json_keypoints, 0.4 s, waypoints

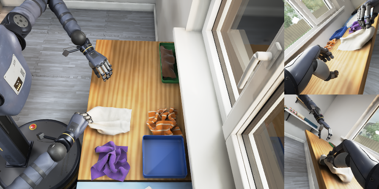R 368 -59 819, 26 62 -74, 31 67 67, 0, tips 17 44 124, 23 56 127, 3 46 125, -13 47 122, -28 49 110. L 428 176 838, 31 -30 -90, -65 63 -43, 44, tips 15 -18 124, 21 -76 125, 4 -76 125, -12 -78 122, -27 -79 109. Base. Camera 577 -668 1846, 4 59 -80, 100 0 5
{"right": {"points": [336.7, -133.9, 907.8, 364.6, -65.9, 812.4, 370.9, -52.5, 825.9], "thumb": [16.8, 43.8, 124.1], "index": [22.5, 56.1, 127.1], "middle": [2.9, 46.5, 125.5], "ring": [-12.9, 46.7, 121.9], "little": [-28.1, 48.9, 109.7]}, "left": {"points": [391.2, 211.4, 946.5, 407.3, 195.9, 824.3, 448.4, 155.6, 851.5], "thumb": [15.1, -17.5, 124.2], "index": [20.9, -76.0, 125.3], "middle": [4.0, -76.4, 125.3], "ring": [-12.4, -77.5, 121.7], "little": [-27.0, -79.4, 109.3]}, "base": [0.0, 0.0, 0.000]}

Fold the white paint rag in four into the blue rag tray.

{"right": {"points": [347.2, -115.8, 988.1, 354.1, -56.0, 883.8, 359.6, -40.1, 895.3], "thumb": [20.1, 80.9, 101.9], "index": [19.1, 29.4, 114.7], "middle": [5.5, 35.5, 118.9], "ring": [-12.9, 46.6, 121.9], "little": [-28.0, 48.8, 109.7]}, "left": {"points": [391.2, 211.6, 946.4, 407.4, 196.0, 824.3, 448.4, 155.8, 851.4], "thumb": [15.2, -17.5, 124.2], "index": [20.9, -75.4, 125.3], "middle": [4.0, -76.3, 125.3], "ring": [-12.4, -77.3, 121.6], "little": [-27.0, -79.2, 109.3]}}
